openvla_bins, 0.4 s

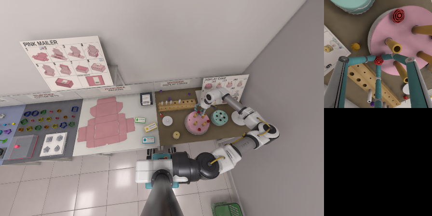R 343 36 1105, -6 43 90, -86 44 -27, 18, tips 0 -13 197, 14 9 198, -14 9 198. Base. Camera 1112, 0 -42 -91

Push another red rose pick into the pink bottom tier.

128 125 124 128 128 128 59 128 128 128 128 128 128 128 128 128 128 128 128
